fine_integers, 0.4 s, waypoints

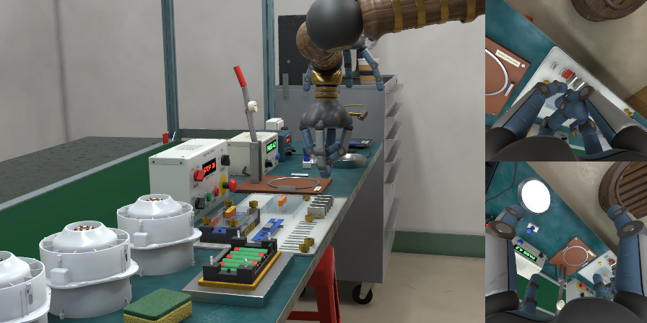R 621 -349 275, 0 0 -100, 0 100 0, 195, tips 0 -110 179, 109 0 179, 0 109 179, -109 0 179. L 602 13 89, -1 14 -99, -100 6 2, 0, tips 0 -16 154, 10 0 179, 0 24 112, -10 0 179. Base. Camera 272 1627 426, 32 -93 -18, -95 -32 -3
62130,-34924,27488,-5,-31408,-16,19540,0,-10963,17891,10938,2,17899,2,10943,17897,-10941,2,17898,60211,1267,8911,-20859,22182,1701,0,0,-1609,15395,955,29,17881,-1,2434,11160,-993,30,17897,0,0,0

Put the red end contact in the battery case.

62143,-34952,27475,-5,-31407,-19,19540,0,-10956,17894,10935,2,17900,2,10935,17900,-10935,2,17900,60229,1281,8619,-19739,23762,1147,0,0,-1678,15588,934,28,17878,-1,2572,11362,-977,29,17896,1,-15,-1
